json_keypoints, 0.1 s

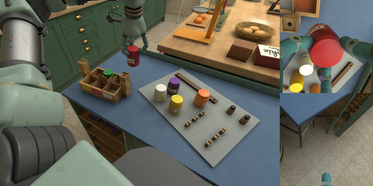R 289 -436 198, 64 52 -56, 54 -83 -15, 142, tips 0 -82 147, 71 41 147, -71 41 147. L 493 400 230, 16 19 -97, 62 75 25, 44, tips 0 29 146, 26 -15 146, -25 -15 147. Base. Head 38 46. Camera 89 50 521, 55 42 -72, 61 -79 0
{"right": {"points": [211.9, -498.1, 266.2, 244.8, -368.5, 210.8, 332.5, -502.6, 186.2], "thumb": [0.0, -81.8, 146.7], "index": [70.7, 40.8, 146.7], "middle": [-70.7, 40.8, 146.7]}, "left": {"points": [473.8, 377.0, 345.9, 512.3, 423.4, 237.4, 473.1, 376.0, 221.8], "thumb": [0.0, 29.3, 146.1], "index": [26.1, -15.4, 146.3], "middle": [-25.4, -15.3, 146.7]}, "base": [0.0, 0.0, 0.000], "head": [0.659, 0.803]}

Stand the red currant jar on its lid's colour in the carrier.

{"right": {"points": [211.8, -498.2, 266.2, 244.8, -368.6, 210.7, 332.5, -502.7, 186.2]}, "left": {"points": [416.5, 430.5, 346.2, 449.4, 470.9, 235.4, 419.4, 434.5, 223.9], "thumb": [0.0, 14.4, 140.8], "index": [7.4, -3.9, 138.2], "middle": [-6.1, -3.8, 138.0]}, "base": [0.1, 0.1, 0.000]}
